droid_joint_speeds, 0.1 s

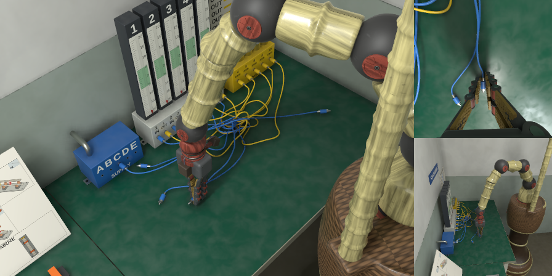R joints -43 36 38 86 10 19 -83, 417 386 29, -3 5 -100, -89 -46 0, 12. Torso joints 330. Base. Camera -396 584 1186, 64 -20 -74, -36 -93 -6

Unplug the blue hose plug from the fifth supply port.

[0.00, -0.01, 0.02, 0.01, 0.01, -0.02, -0.01, 1.00, 0.000, 0.000, 0.000, 0.00]
